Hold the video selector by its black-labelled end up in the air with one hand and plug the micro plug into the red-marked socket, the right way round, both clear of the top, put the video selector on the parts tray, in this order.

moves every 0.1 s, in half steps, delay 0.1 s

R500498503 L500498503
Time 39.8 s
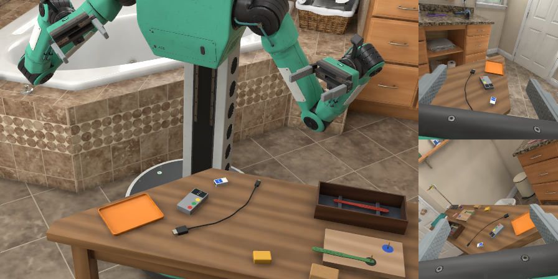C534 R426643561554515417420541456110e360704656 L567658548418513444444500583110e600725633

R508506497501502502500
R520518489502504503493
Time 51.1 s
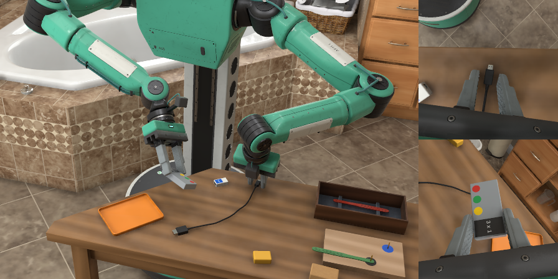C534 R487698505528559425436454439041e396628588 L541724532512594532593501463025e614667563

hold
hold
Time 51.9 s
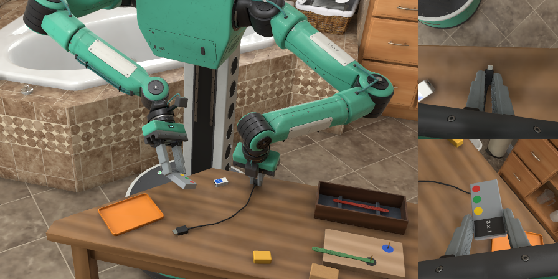C534 R487698505528559425436454439041e396628588 L541721531512594532593501464010e614667562

L467464488504478505500
L460468485506464508500
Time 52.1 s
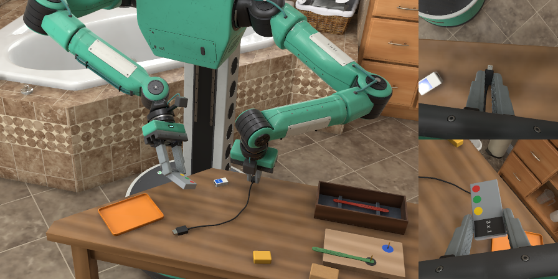C534 R487698505528559425436454439041e396628588 L538718530509594533595502468010e612667561

L456472484507448509500
L454474483508438514500
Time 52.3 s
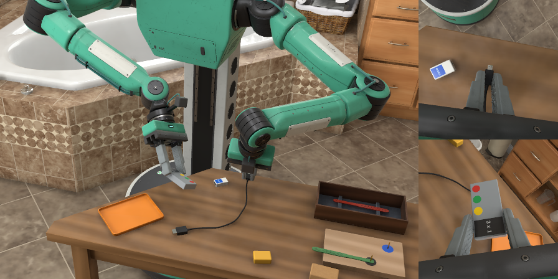C534 R487698505528559425436454439041e396628588 L533715528501593536599505484010e611667560

L452478482510432515500
L453480479510430515500
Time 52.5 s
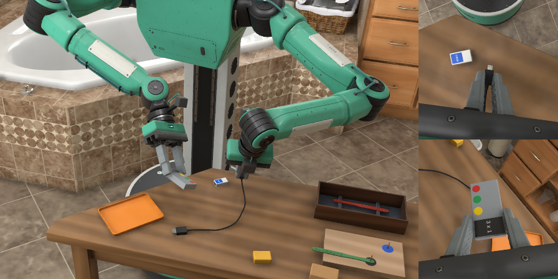C534 R487698505528559425436454439041e396628588 L528712525487592538599510508010e610668560

L453482479510430515500
L454486478511428517500
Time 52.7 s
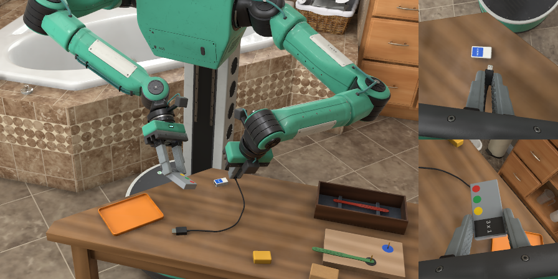C534 R487698505528559425436454439041e396628588 L523711523473589536593515534010e611668560

L457488478511428517500
L460488475510428515500
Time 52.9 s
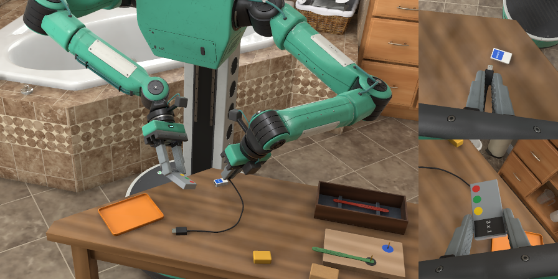C534 R487698505528559425436454439041e396628588 L519710520459586531580518558010e613669562

L461488477510428515500
L464490477510428515500
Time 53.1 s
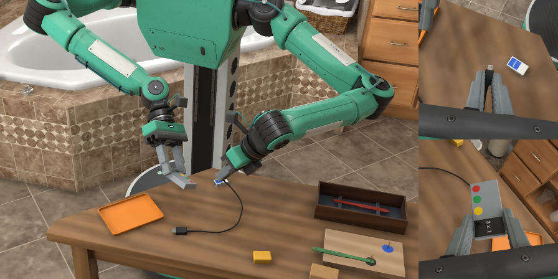C534 R487698505528559425436454439041e396628588 L515708517447582521560519577010e615669564

L470492478510428515500
L473490478510428515500e522490518
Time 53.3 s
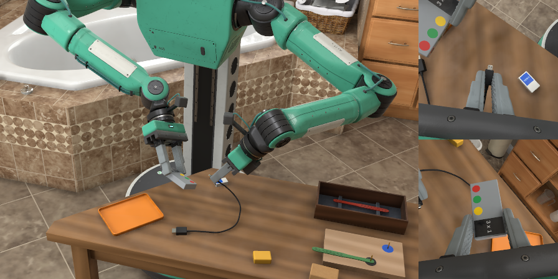C534 R487698505528559425436454439041e396628588 L511708514439579509537518591010e617669567

L475490479510428515500
L479492481510428515500
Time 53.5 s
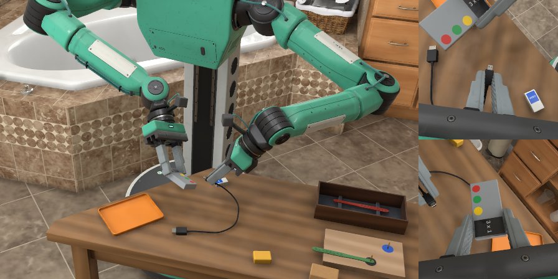C534 R487698505528559425436454439041e396628588 L508707511434575495510516598010e620668569

L485494481510428515500
L488492482510430515500
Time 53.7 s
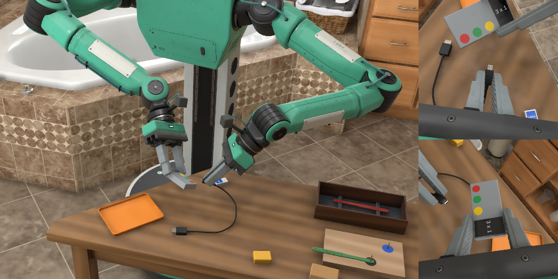C534 R487698505528559425436454439041e396628588 L506707509434572480483512598010e621667570

L489492486511434514500
L491492489510440513500
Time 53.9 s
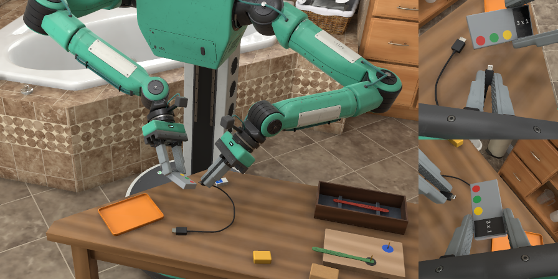C534 R487698505528559425436454439041e396628588 L505706507437569466459507591010e622668571

L495494491506452511500
L498494491503466508500
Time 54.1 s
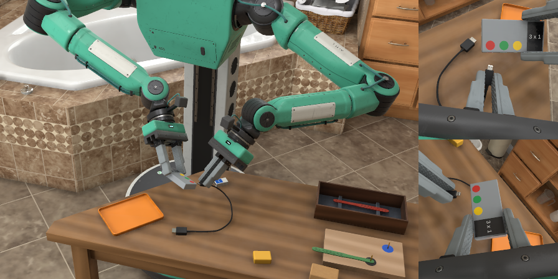C534 R487698505528559425436454439041e396628588 L505705506442568455441502580010e621670571

L498496497502482503500
L497496500501492502500
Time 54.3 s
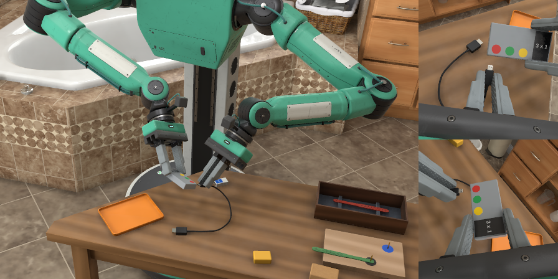C534 R487698505528559425436454439041e396628588 L504705505445567450433500574010e619673571

hold
hold
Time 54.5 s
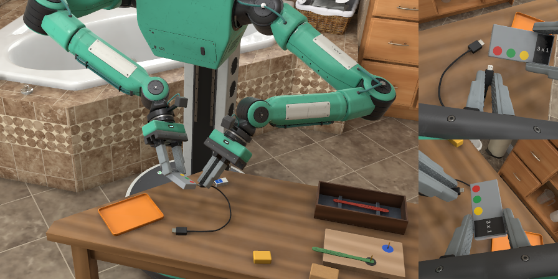C534 R487698505528559425436454439041e396628588 L504705504446567449431499573010e619673570

hold
L494496502502500499500
L488496502
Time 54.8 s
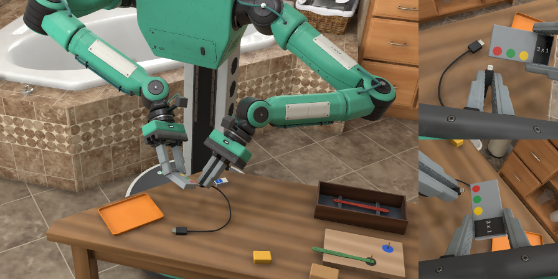C534 R487698505528559425436454439041e396628588 L504705504446567450431499573010e619674570

L488496502500498497500
L491496502
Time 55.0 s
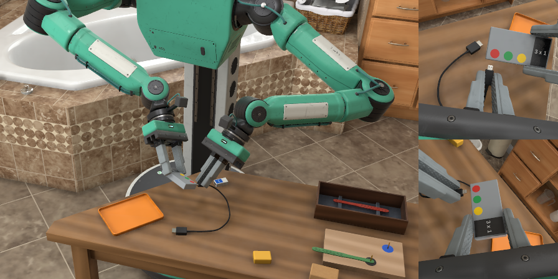C534 R487698505528559425436454439041e396628588 L503705504446568450431499572010e618674570

L494496502
hold
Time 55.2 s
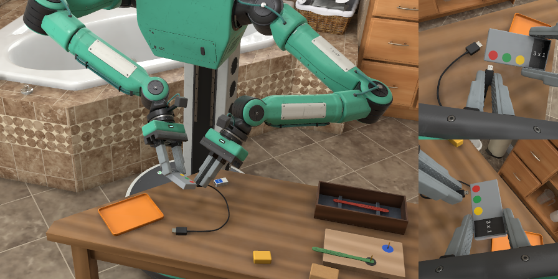C534 R487698505528559425436454439041e396628588 L502704504447568450431499572010e616675569

hold
L496494498
L492492496
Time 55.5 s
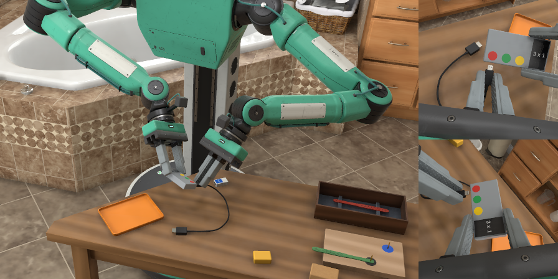C534 R487698505528559425436454439041e396628588 L502704504447568449431499572010e616675569

L487488490498502501500
L483486485497504502500
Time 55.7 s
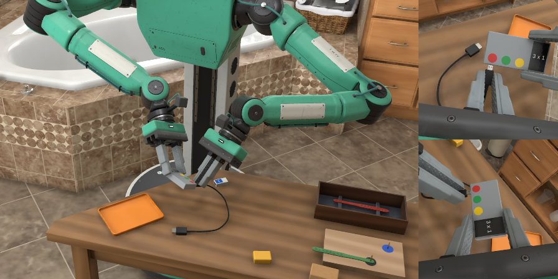C534 R487698505528559425436453439041e396628588 L501704503447568450431499572010e615676568

L481482482494506502500
L478482482491506502500
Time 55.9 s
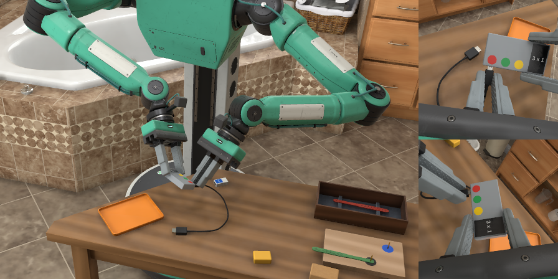C534 R486698504527559424435453441041e396629588 L500703502446568450432499573010e614676567

L482484486
L492490496497502502500
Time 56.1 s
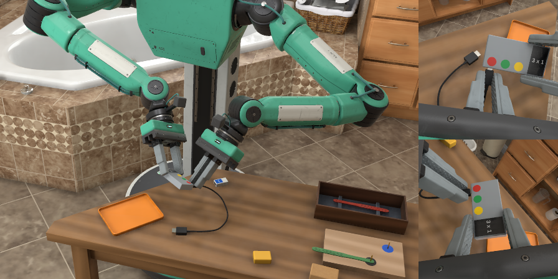C534 R485697504526558423434452442041e396629588 L499702500446568450433501574010e613676566

L507498512502494503500
L517506525507488502500
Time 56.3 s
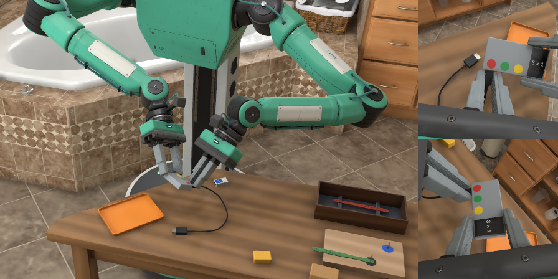C534 R485697503526558422434452443041e396629588 L498702500446568450434502575010e613676565

L513506520506490501500
hold
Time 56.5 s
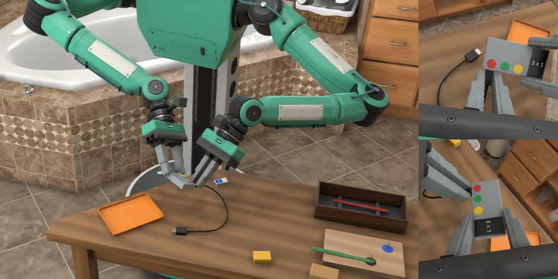C534 R487698505528559424435454440041e396629588 L500703502447568450431499572010e614676567

hold
hold
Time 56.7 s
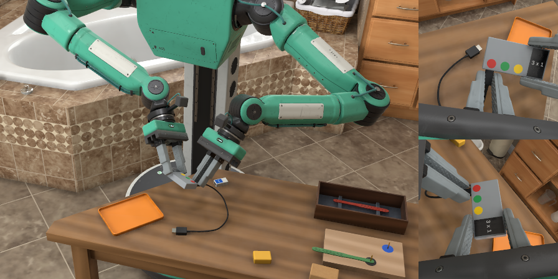C534 R487698505529560425436454438041e396628588 L501703503448569449429499571010e614676567

L500498503
L496496501500502500522
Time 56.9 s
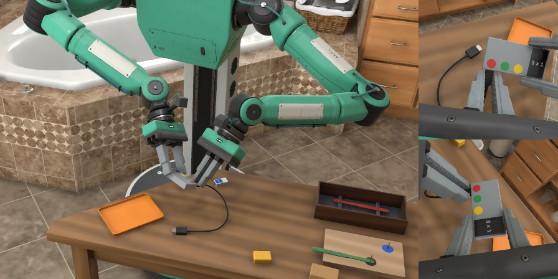C534 R487698505529560425436454438041e396628588 L501703503448569449429499571010e614676567

hold
hold
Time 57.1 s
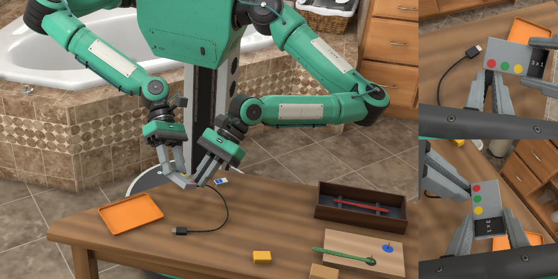C534 R487698505529559425436454439041e396628588 L500703503448569450430498571020e614676567

hold
L501494504
